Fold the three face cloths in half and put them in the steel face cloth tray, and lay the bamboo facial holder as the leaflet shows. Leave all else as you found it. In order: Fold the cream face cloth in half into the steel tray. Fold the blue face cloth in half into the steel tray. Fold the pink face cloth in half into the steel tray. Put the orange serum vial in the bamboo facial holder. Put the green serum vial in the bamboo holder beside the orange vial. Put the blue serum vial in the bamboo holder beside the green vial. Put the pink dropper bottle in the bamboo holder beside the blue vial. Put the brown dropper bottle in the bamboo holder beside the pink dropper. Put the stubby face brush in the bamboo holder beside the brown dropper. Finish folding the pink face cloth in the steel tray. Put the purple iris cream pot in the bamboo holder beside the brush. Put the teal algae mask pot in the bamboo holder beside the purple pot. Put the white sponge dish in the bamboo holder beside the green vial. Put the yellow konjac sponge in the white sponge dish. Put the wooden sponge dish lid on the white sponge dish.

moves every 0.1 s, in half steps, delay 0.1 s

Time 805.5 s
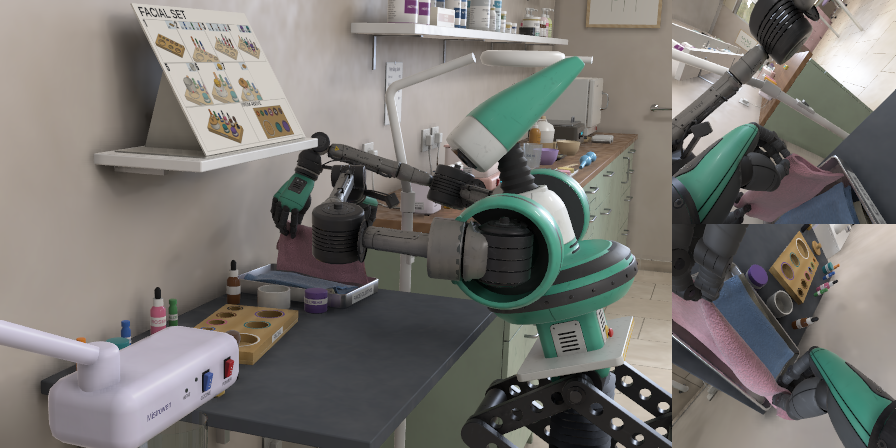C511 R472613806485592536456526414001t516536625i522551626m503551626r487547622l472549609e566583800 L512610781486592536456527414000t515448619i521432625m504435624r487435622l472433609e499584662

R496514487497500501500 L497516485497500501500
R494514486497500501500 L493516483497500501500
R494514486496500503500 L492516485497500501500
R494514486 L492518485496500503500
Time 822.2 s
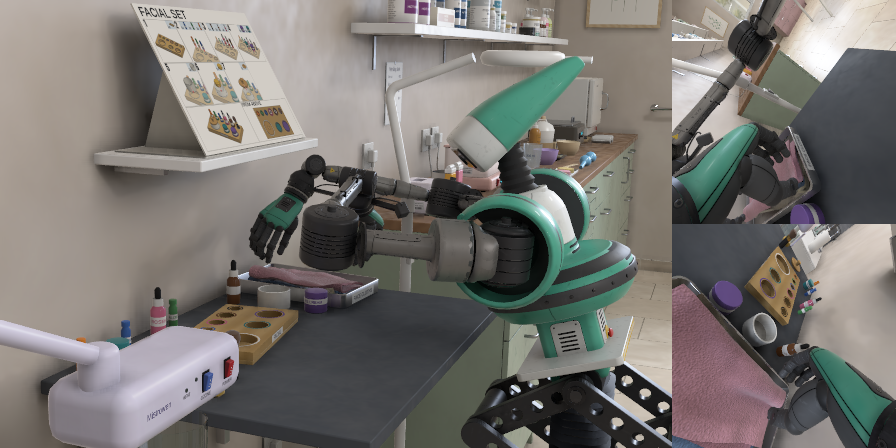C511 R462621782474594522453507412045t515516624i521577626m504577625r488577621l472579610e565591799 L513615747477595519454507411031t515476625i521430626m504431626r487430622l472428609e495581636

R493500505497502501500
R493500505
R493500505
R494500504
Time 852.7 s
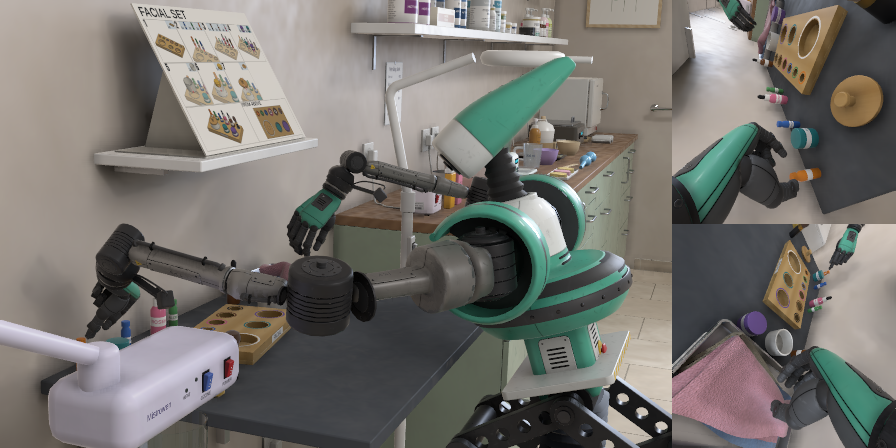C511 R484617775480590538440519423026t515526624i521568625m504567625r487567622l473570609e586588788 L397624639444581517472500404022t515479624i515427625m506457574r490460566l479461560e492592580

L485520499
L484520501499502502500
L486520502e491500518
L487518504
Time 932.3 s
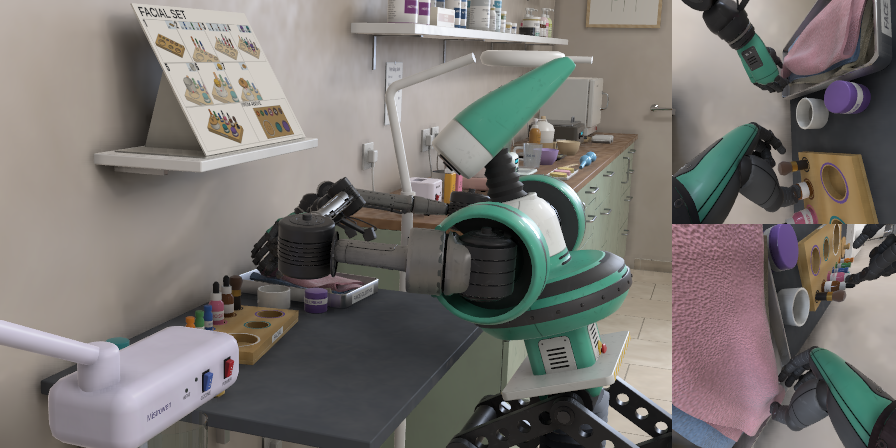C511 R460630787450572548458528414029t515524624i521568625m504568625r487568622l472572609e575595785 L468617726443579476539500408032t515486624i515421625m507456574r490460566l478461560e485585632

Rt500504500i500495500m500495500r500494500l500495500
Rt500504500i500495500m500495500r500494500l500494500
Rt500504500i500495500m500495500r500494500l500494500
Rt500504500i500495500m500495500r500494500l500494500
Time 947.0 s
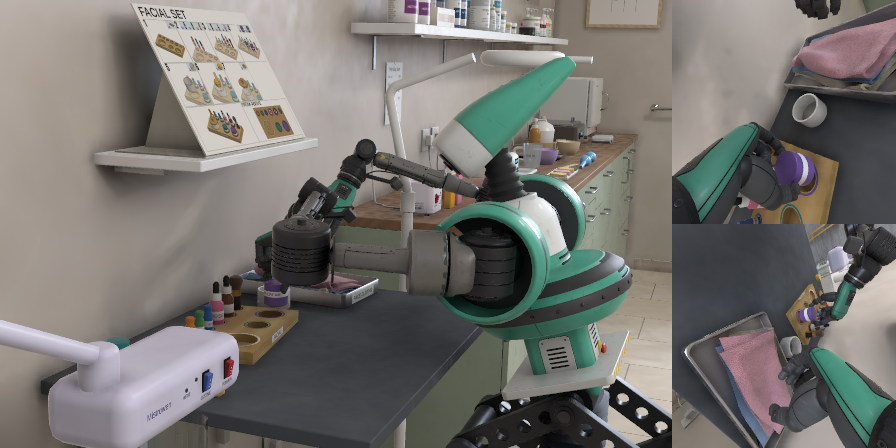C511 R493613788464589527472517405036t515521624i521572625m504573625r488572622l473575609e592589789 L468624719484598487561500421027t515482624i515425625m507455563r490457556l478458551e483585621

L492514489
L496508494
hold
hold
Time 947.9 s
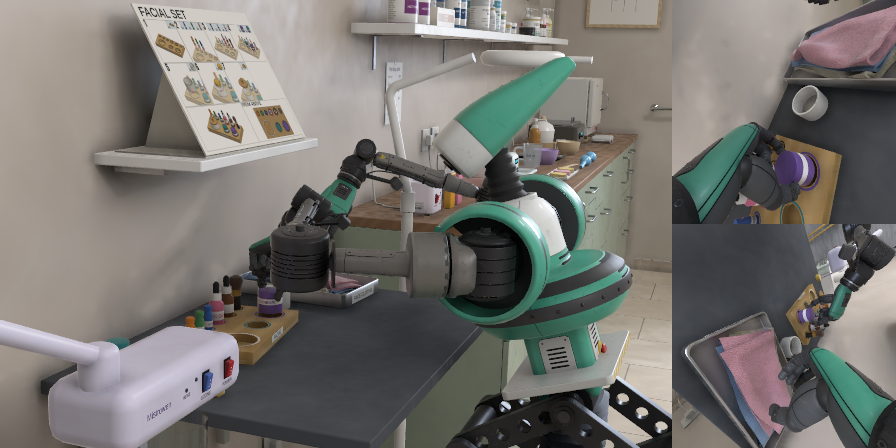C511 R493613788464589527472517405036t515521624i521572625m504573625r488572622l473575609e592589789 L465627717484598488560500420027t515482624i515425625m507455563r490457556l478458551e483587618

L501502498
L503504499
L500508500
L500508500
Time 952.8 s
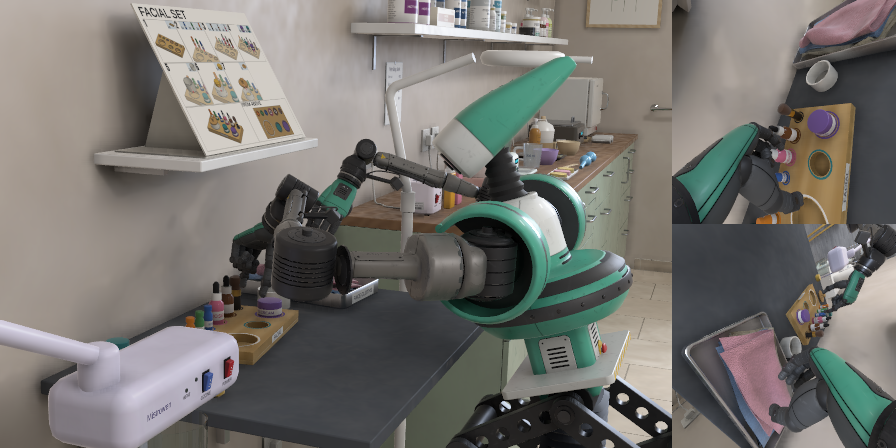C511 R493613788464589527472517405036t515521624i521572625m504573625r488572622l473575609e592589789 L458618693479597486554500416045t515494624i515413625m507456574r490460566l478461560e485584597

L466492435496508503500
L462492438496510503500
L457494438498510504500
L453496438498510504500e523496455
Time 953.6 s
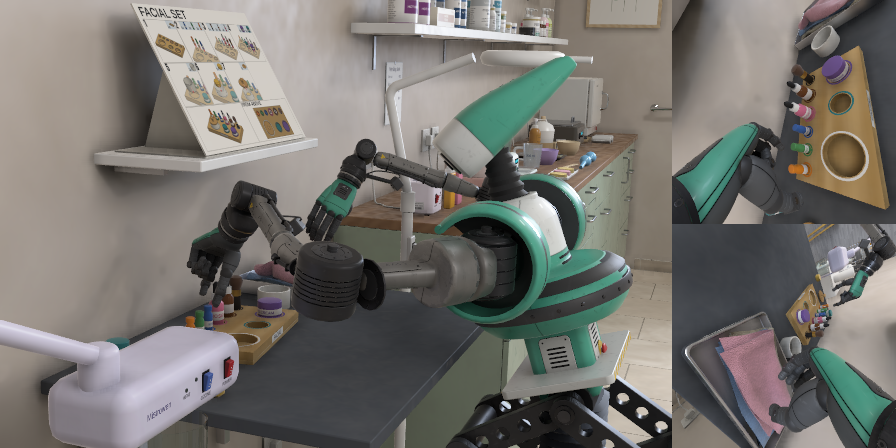C511 R493613788464589527472517405036t515521624i521572625m504573625r488572622l473575609e592589789 L440616667472595487541500409045t515494624i515413625m507456574r490460566l478461560e494585575

L449504450498512504500
L447508458498512504500
L446512466499510502500
L444516474499510502500
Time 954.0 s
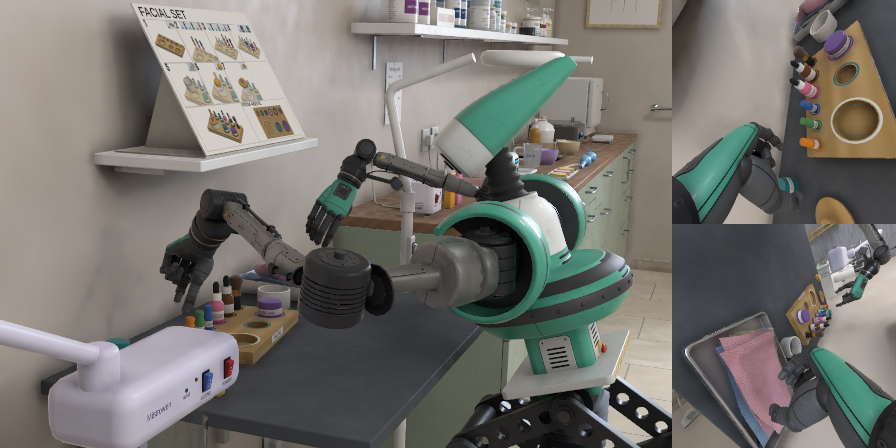C511 R493613788464589527472517405036t515521624i521572625m504573625r488572622l473575609e592589789 L429617657469594489533500406045t515494624i515413625m507456574r490460566l478461560e497586571

L442520482499510502500
L442520486500510500500
L446524488500508500500
L451526491500508500500
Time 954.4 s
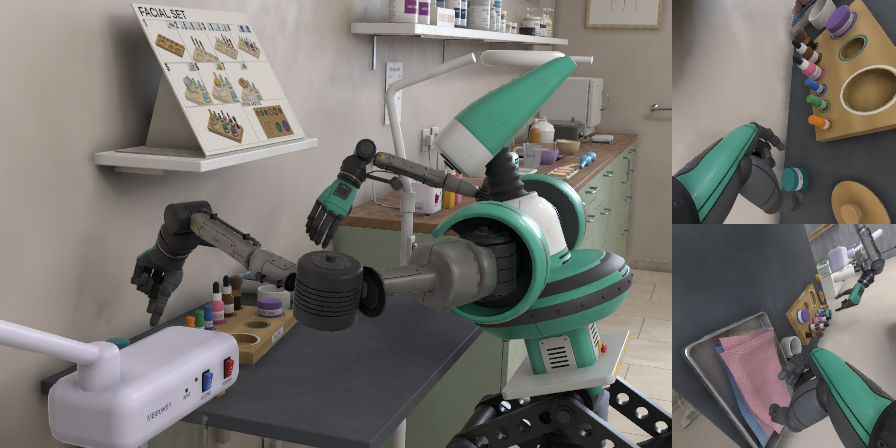C511 R493613788464589527472517405036t515521624i521572625m504573625r488572622l473575609e592589789 L416621653468594491526500403045t515494624i515413625m507456574r490460566l478461560e494588575

L457528492499506502500e486502522
L463528493499504502500
L470530494502504501500
L476532494
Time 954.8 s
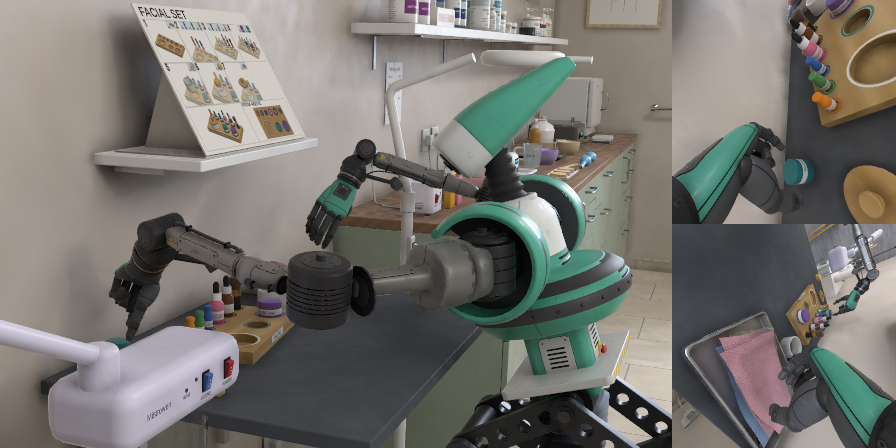C511 R493613788464589527472517405036t515521624i521572625m504573625r488572622l473575609e592589789 L407628651467594492522499402045t515494624i515413625m507456574r490460566l478461560e491590580

L482532495
L485528495499500502500
L492518498
hold
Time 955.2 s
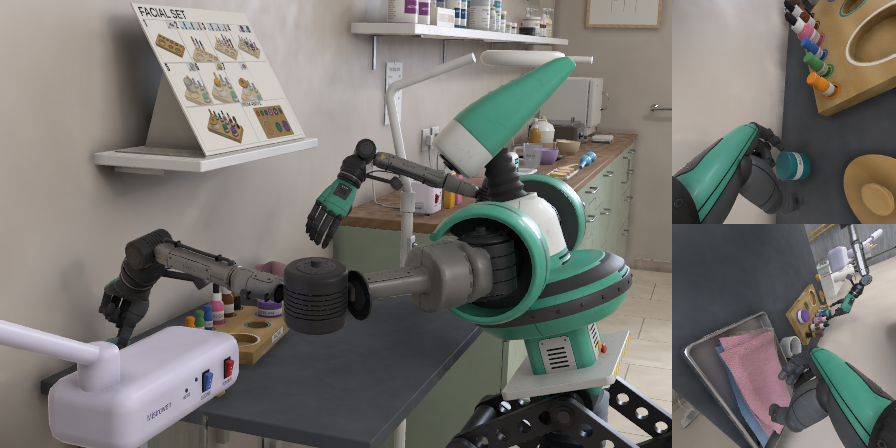C511 R493613788464589527472517405036t515521624i521572625m504573625r488572622l473575609e592589789 L403634650467594493521500402045t515494624i515413625m507456574r490460566l478461560e490592583

hold
hold
L498498504t500498500i500504500
L496498507t500496500i500506500
L498498508t500496500i500506500
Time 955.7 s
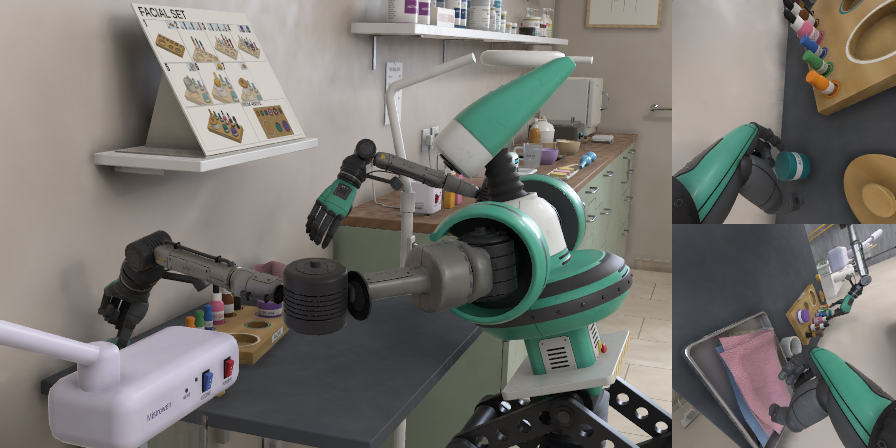C511 R493613788464589527472517405036t515521624i521572625m504573625r488572622l473575609e592589789 L403634651467594493521500402044t515494624i515414625m507456574r490460566l478461560e490593583

Lt500496500i500506500
Lt500496500i500505500
Lt500496500i500505500
Lt500496500i500505500
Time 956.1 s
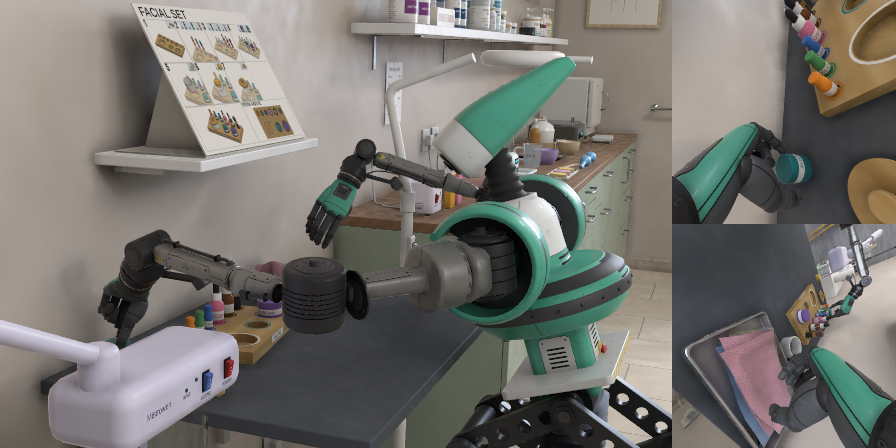C511 R493613788464589527472517405036t515521624i521572625m504573625r488572622l473575609e592589789 L403634652467594493521500402035t515489624i515422625m507456574r490460566l478461560e490593584

Lt500496500i500505500
Lt500496500i500504500
Lt501496500i500499500
Lt500495500
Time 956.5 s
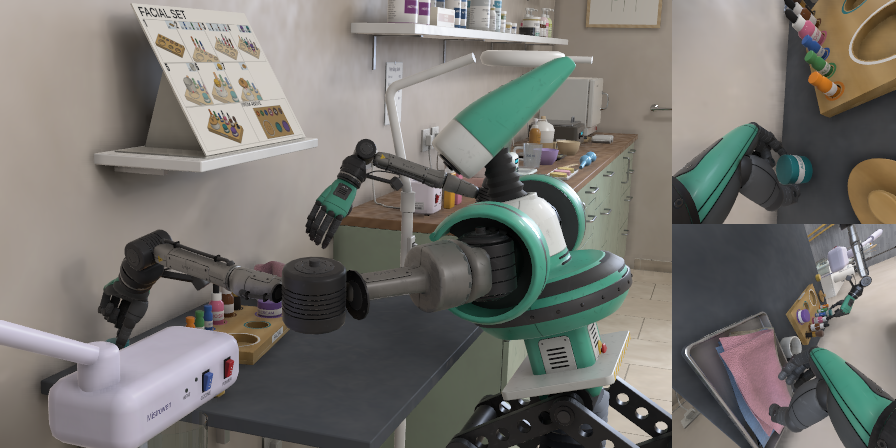C511 R493613788464589527472517405036t515521624i521572625m504573625r488572622l473575609e592589789 L403634652467594493521500402027t514484624i515427625m507456574r490460566l478461560e490593584

Lt500495500i500499500
Lt500495500
Li501505499
Lt501490498i501513498m500500498r500500498l501499498
Lt501486497i502516497m500500497r500500497
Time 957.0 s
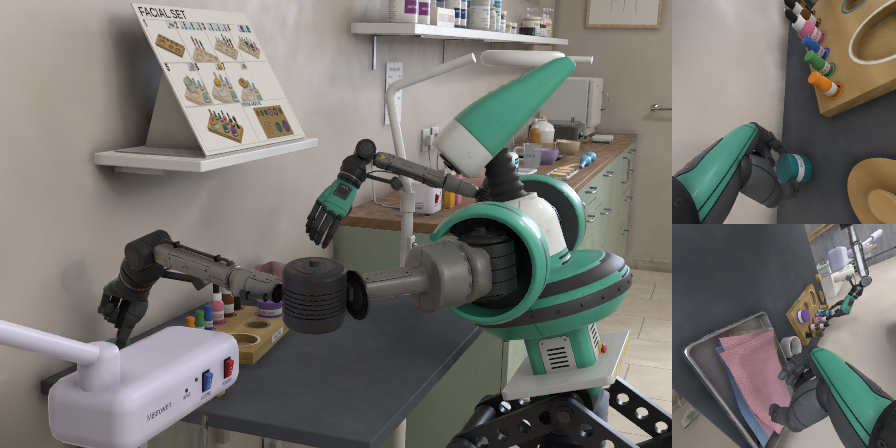C511 R493613788464589527472517405036t515521624i521572625m504573625r488572622l473575609e592589789 L403634652467594493521500402024t515479625i515425625m507456574r490460566l478461560e490593584

Lm500500497r500500497l501500497
Lt501483496i502516497m500500497r500500497l501500497
L501496498m500500497r500500497
L504486497i501517496m500500497r500500497l500500498
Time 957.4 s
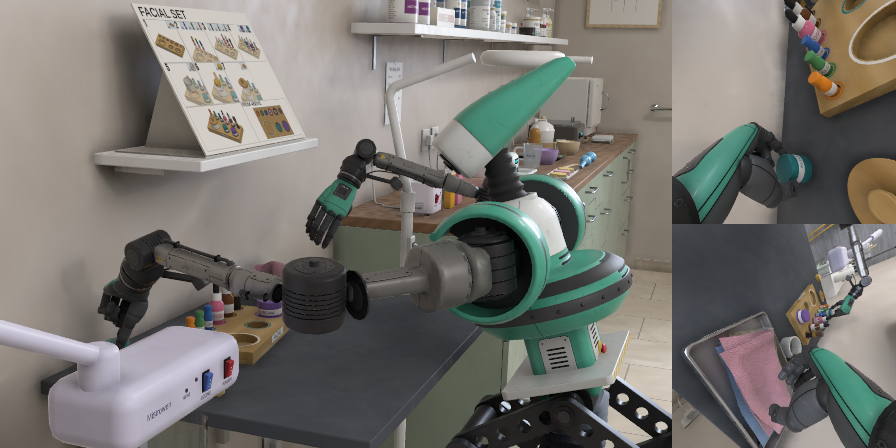C511 R493613788464589527472517405036t515521624i521572625m504573625r488572622l473575609e592589789 L403634652467594493521500402022t515478624i516427625m507456570r490460562l479461556e490593584

L508472497t502483496i502518496m500500497r500500497l500500498
L514462498m500500497l500500498
L520460497t501482496i502519496m500500497r500499498l500499498
L527464496500498500500t501480495i502521495m500500497r500499498l500499498
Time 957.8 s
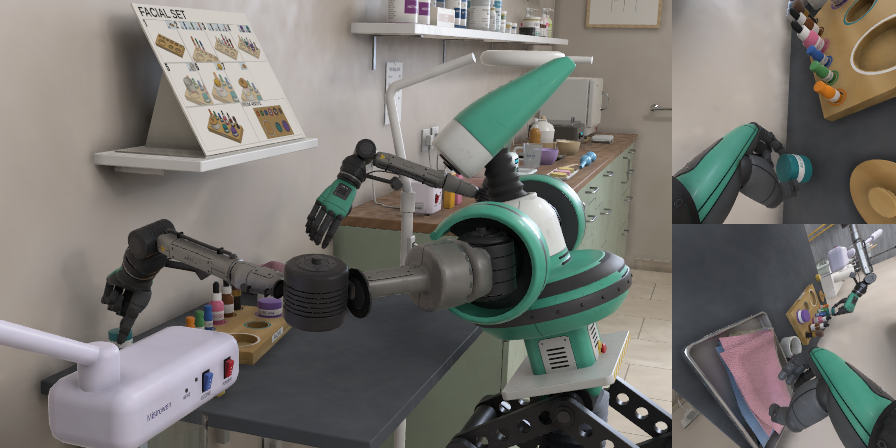C511 R493613788464589527472517405036t515521624i521572625m504573625r488572622l473575609e592589789 L405628651467594493521500402022t515478624i515427625m507456566r490460559l479460553e490591583

L535466498500496500500t501479494i502522494m500499498
L546470498500494500500r499499499l500499499
L554472500500492500500m500499499
L559476503500492500500
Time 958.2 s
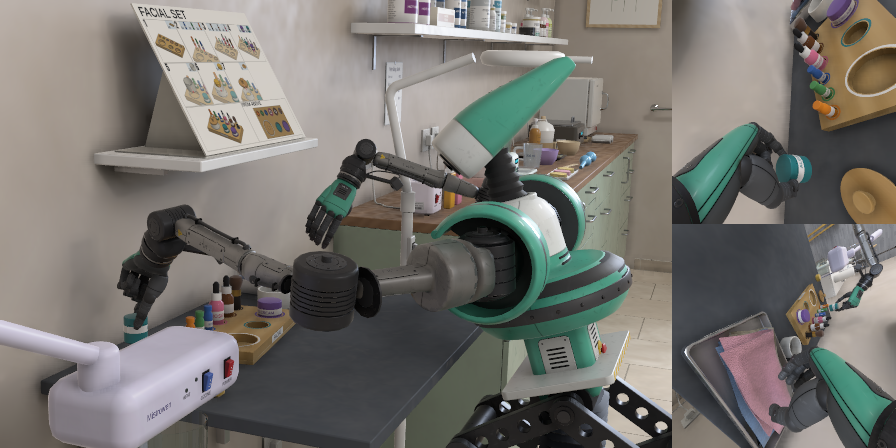C511 R493613788464589527472517405036t515521624i521572625m504573625r488572622l473575609e592589789 L413622651467594491524500403022t515478624i514428625m507455563r490459557l478459551e493589577

L562480507501492498500i504521494r500498499e520486470
L565486513501492498500
L569490519500492500500
L571494525498492499500
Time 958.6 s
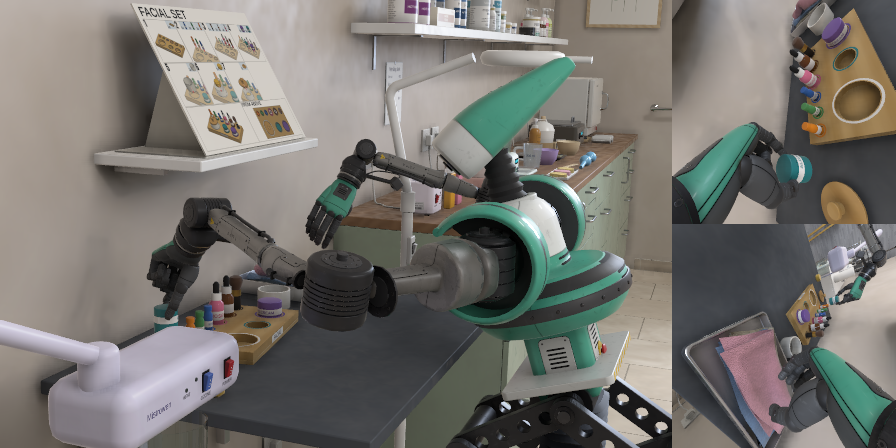C511 R493613788464589527472517405036t515521624i521572625m504573625r488572622l473575609e592589789 L426618653467594490530500405022t515478624i516428625m507455563r490457556l478459551e498587570

L569494528498490499500
L565496535501490498500
L562498541501492498500
L557502547500492500500
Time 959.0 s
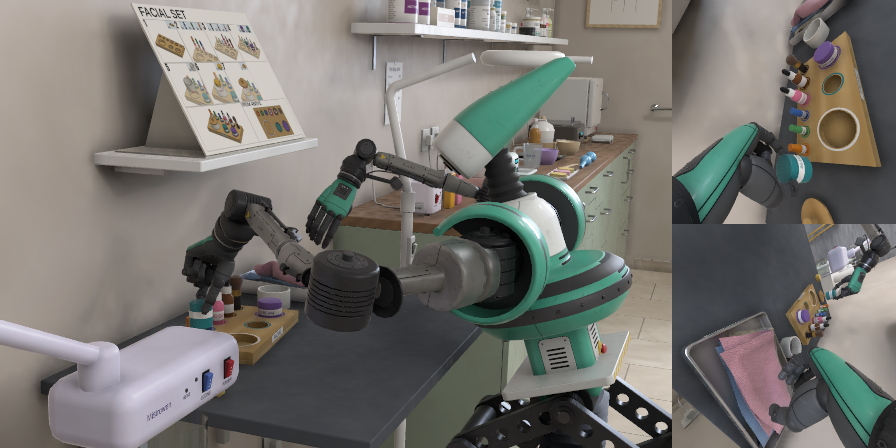C511 R493613788464589527472517405036t515521624i521572625m504573625r488572622l473575609e592589789 L441617659468594488537500407022t515478624i516428625m507455563r490457556l478459551e499586568

L549502554500490500500
L541504561500490500500e472490542
L534504565500492500500
L534504565500492500500
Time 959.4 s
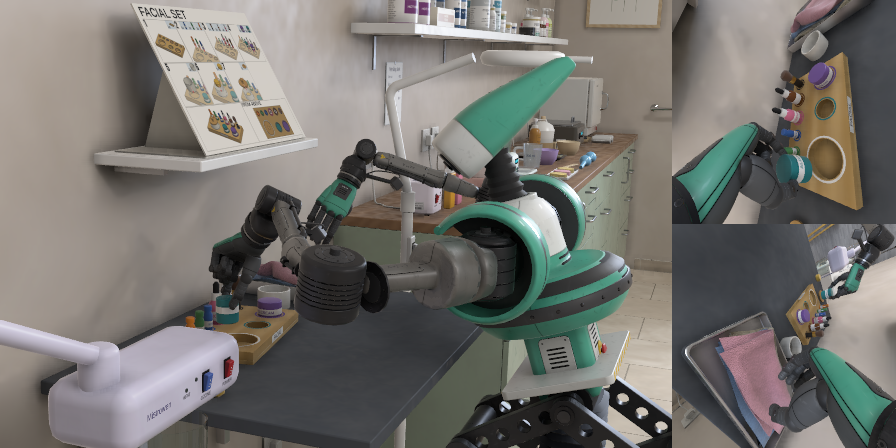C511 R493613788464589527472517405036t515521624i521572625m504573625r488572622l473575609e592589789 L450618669469594485542500409022t515478624i516428625m507455563r490457556l478459551e495586573

L531508563500492500500
L525508562500492500500
L522510558500492500500
L520512553500494500500
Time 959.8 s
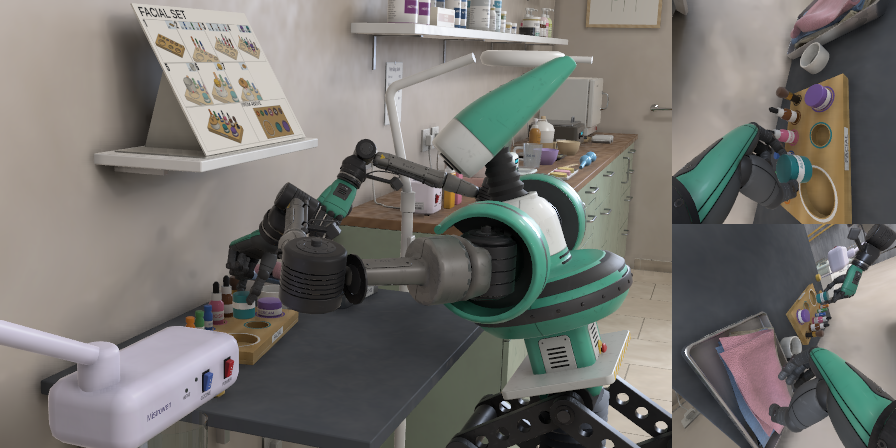C511 R493613788464589527472517405036t515521624i521572625m504573625r488572622l473575609e592589789 L457620684470594483548499412022t515478624i516428625m507455563r490457556l478459551e489585585

L518514549502496501500e484498548
L515518541502496501500
L511522532
L508524524500498500500
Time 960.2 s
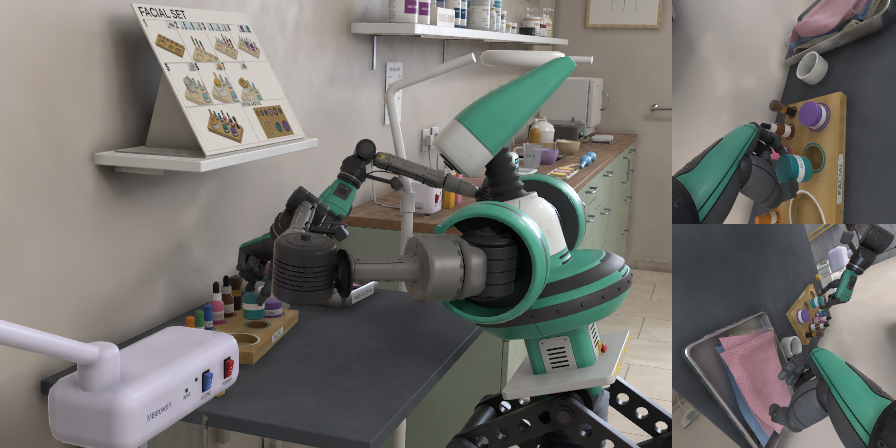C511 R493613788464589527472517405036t515521624i521572625m504573625r488572622l473575609e592589789 L460624694471594482552500414022t515478624i516428625m507455563r490457556l478459551e485586596

L506522519500498500500
L504512511
Lt503478495
hold
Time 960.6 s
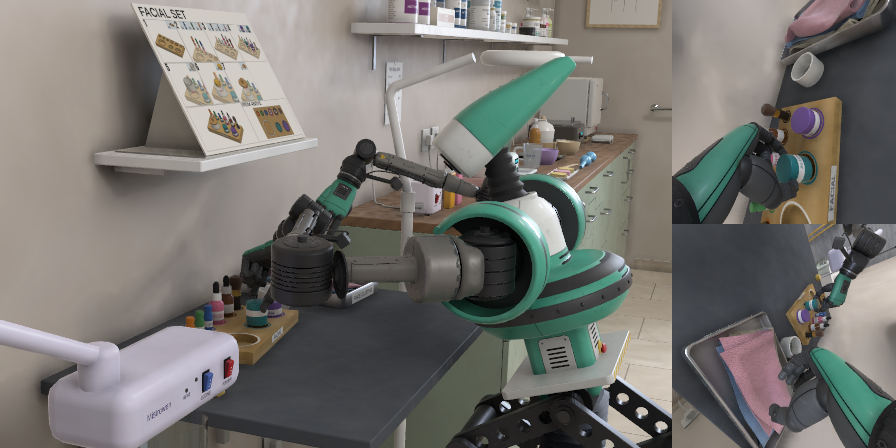C511 R493613788464589527472517405036t515521624i521572625m504573625r488572622l473575609e592589789 L461628697471594482552500415022t515478624i516428625m507455563r490457556l478459551e484587600

hold
L502500501
L503500504
L503500504
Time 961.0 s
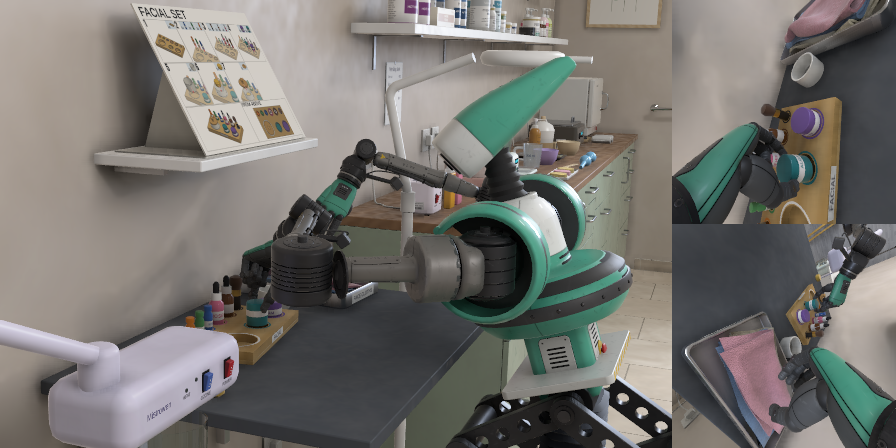C511 R493613788464589527472517405036t515521624i521572625m504573625r488572622l473575609e592589789 L461628698471594482552500415022t516479624i516428625m507455563r490457556l478459551e484587600

hold
L500502500
L500506500
L500508500
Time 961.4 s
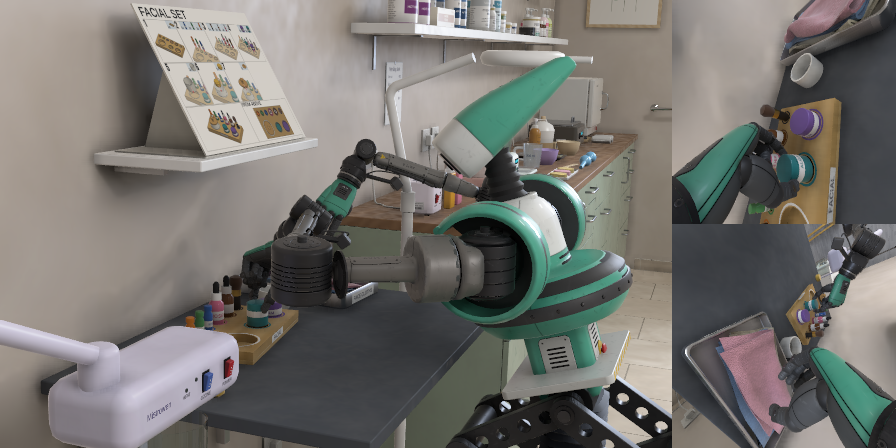C511 R493613788464589527472517405036t515521624i521572625m504573625r488572622l473575609e592589789 L461628698471594482552500415022t516479624i516428625m507455563r490457556l478459551e484588601

L500508500
L500508500
L503508499
L503508499
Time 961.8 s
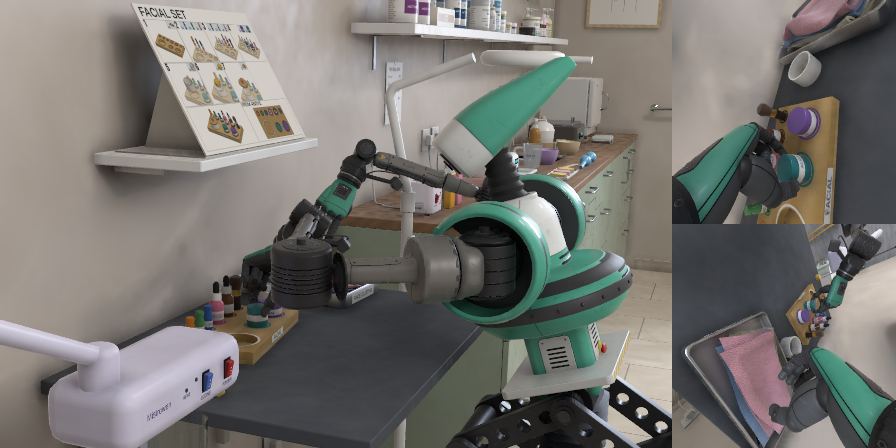C511 R493613788464589527472517405036t515521624i521572625m504573625r488572622l473575609e592589789 L461630698471594482552500415022t516479624i516428625m507455563r490457556l478459551e484589601

L500506500
L500506500
L500508500
L500508500
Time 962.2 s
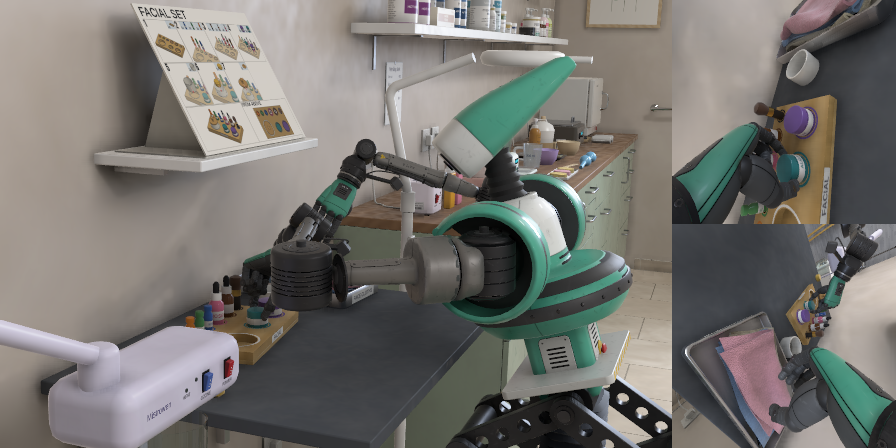C511 R493613788464589527472517405036t515521624i521572625m504573625r488572622l473575609e592589789 L461632698471594482552500415022t516479624i516428625m507455563r490457556l478459551e484589600

L500508500
L500498500
hold
hold
